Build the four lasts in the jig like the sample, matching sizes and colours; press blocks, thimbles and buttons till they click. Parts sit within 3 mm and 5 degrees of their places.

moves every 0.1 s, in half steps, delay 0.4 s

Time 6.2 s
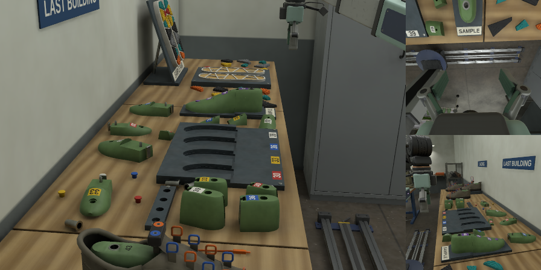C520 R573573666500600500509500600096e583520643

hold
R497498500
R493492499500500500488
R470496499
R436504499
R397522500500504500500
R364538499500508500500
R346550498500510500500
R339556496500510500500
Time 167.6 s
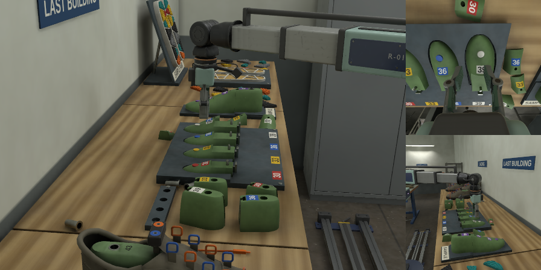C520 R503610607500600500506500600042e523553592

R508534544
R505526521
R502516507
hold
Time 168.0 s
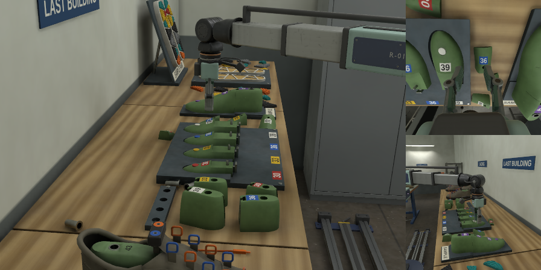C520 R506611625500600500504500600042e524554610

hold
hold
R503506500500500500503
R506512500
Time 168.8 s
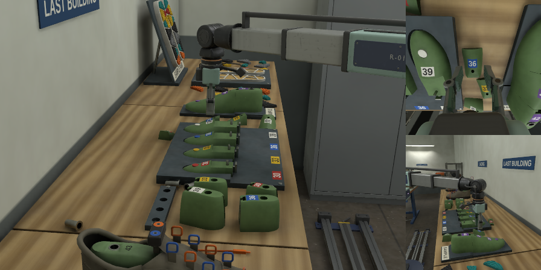C520 R507616632500600501504499600042e525558615

hold
R500510500500500500460
R500504500500500500460
R501502501500500500460
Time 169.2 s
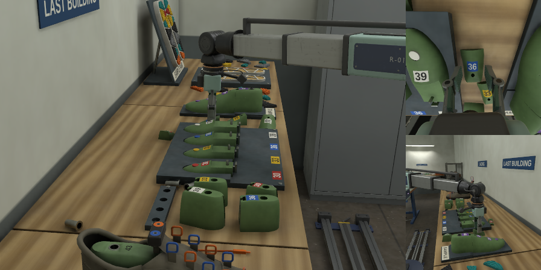C520 R508622632500600500505500600045e526563615

hold
hold
hold
hold
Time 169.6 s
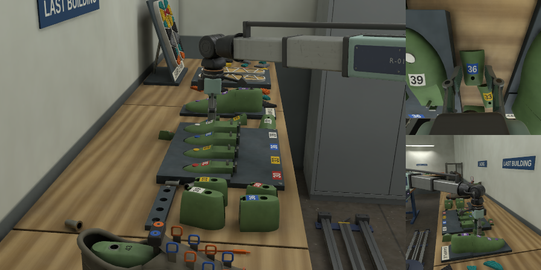C520 R508624632500600500505500600045e526565615

R500500500500500500460
hold
hold
hold
hold
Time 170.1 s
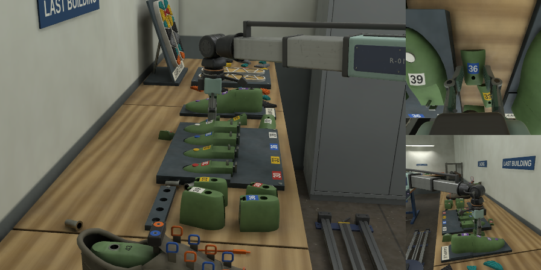C520 R508624632500600500505500600039e526565615

R500496500
R500484497
R501456490
R505426477
R513410443
R521408406
R528420374500502500500
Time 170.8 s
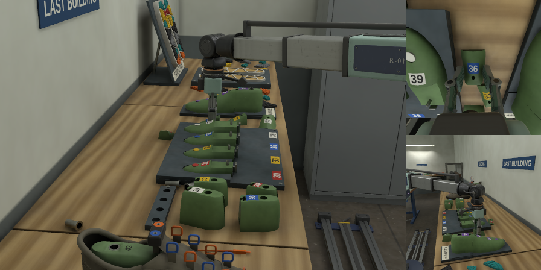C520 R508623632500600500505500600038e526564615

R531436354500504500500
R533454345
R532466347499504499500
R529482361499504499500
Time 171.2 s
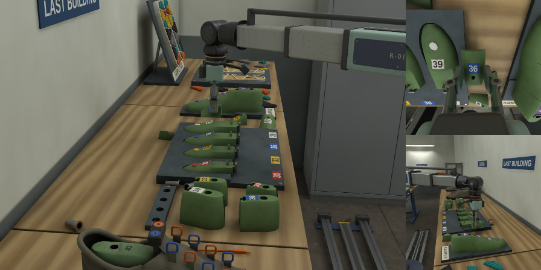C520 R510611626500600500505500600038e528554608

R527498381499504499500
R520522408
R515538433
R509542459
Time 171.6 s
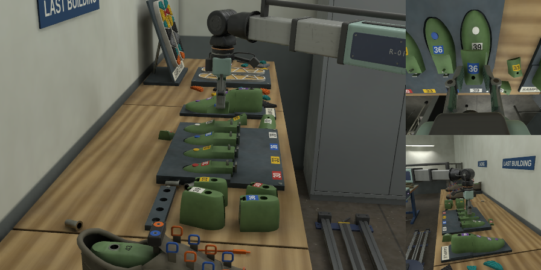C520 R514602602500600501506499600038e534546586

R504534479
R501520493
R500510497
hold
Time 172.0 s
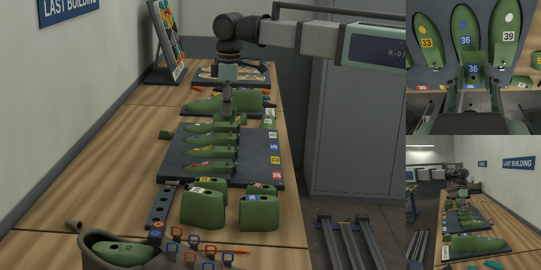C520 R518604586500600500508500600038e538548572

hold
hold
hold
R500506500501496501500
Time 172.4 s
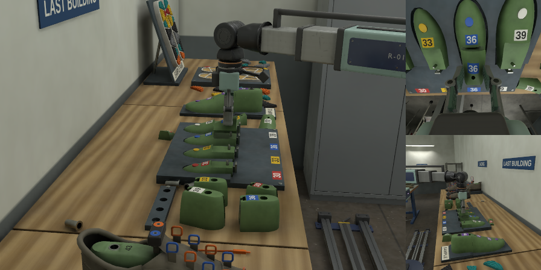C520 R518608583500600500508500600038e539551569

R501510499501494501500
R501518499
R500522500
R500524500
R500522500
R500516500
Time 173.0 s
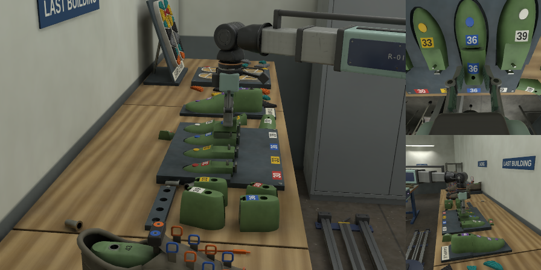C520 R518609583500600500507500600038e539552569

hold
hold
hold
hold
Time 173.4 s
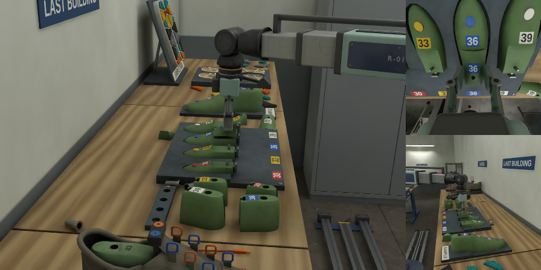C520 R519613583500600501506499600038e540555569

R500506500
R500514500
R500522500
R500528500
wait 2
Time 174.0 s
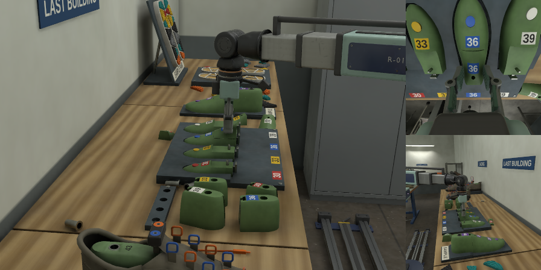C520 R519614583500600500506500600038e539556569

R499502501
hold
hold
hold
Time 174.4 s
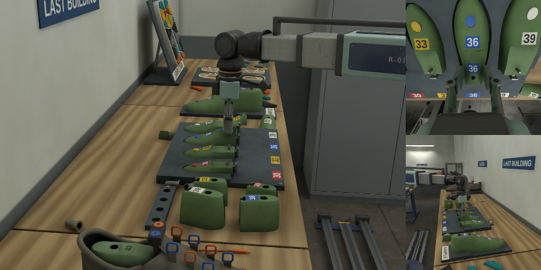C520 R519614583500600500506500600038e539556569

hold
R499500501500500500513
hold
hold
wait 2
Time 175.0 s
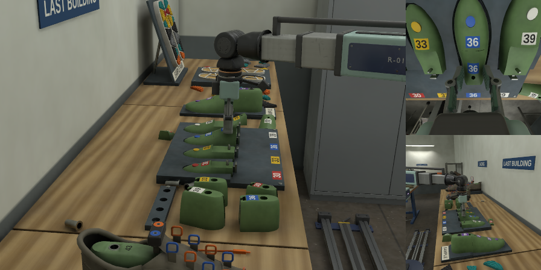C520 R518614583500600500506500600038e539556569

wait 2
R500492500
R500484503
R505462521
R511448547500498500504
R520452586500492500500
